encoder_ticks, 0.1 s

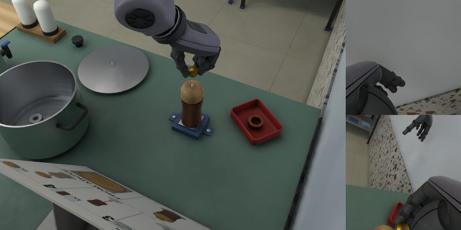R joints -17 24 110 42 -59 -33, 371 -319 190, 0 0 -100, 81 58 0, 13, tips 14 30 124, 21 58 126, 5 59 125, -12 42 56, -28 40 51. L joints 35 -17 46 157 46 -164, 637 -18 204, 0 0 -100, -100 0 0, 96, tips 15 12 123, 26 -105 124, 5 -106 125, -16 -106 122, -40 -102 103. Torso joints 693. Base. Camera 411 -810 644, -11 62 -78, 99 15 -2
1858,2325,3295,2531,1374,1675,13,14,30,124,21,58,126,5,59,125,-12,42,56,-28,40,51,2441,1859,2572,3829,2571,183,96,15,12,123,26,-105,124,5,-106,125,-16,-106,122,-40,-102,103,693,0,0,2048

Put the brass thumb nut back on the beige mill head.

1865,2308,3266,2528,1385,1650,0,18,48,118,20,47,122,5,52,122,-12,42,56,-27,40,51,2442,1859,2572,3829,2571,183,96,15,12,123,26,-105,124,5,-106,125,-16,-106,122,-40,-102,103,693,0,0,2048
